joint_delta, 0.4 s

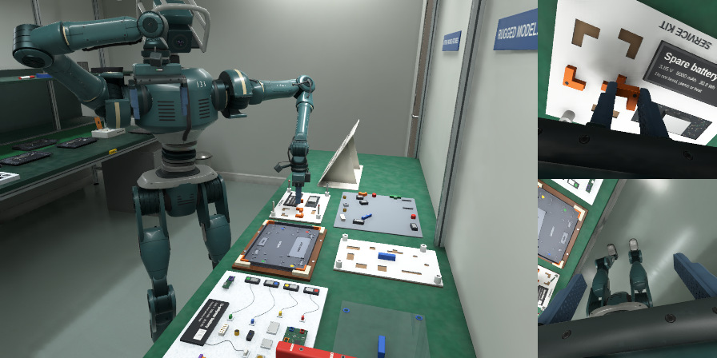R joints 130 37 -100 103 -56 97 -115, 392 -141 465, 0 0 -100, 0 -100 0, 110. L joints 59 99 -111 126 -123 48 -87, 198 417 52, 0 0 -100, -81 59 0, 27. Torso joints 486. Base. Camera 1384 -361 616, -83 45 -32, 47 88 0

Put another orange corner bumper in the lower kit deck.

L458452462566347511597473
